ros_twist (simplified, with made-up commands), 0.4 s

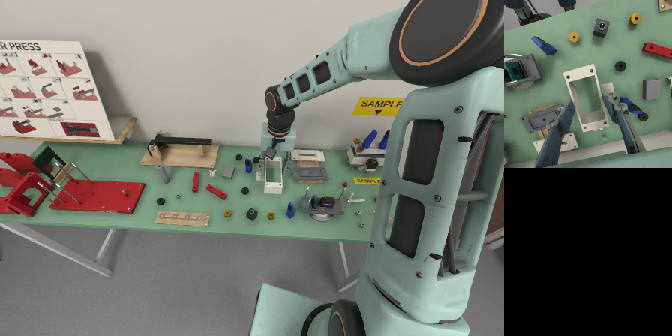R 457 217 84, 1 0 -100, -23 97 0, 57. Base. Camera -6 157 654, 61 18 -77, 29 -96 0

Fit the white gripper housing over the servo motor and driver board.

twist: {linear: {x: -0.024, y: -0.077, z: 0.183}, angular: {x: 0.00, y: 0.01, z: 0.66}}
gripper: {position: 0.048}
cmd_vel: {linear: {x: 0.000, y: 0.000}, angular: {z: 0.000}}
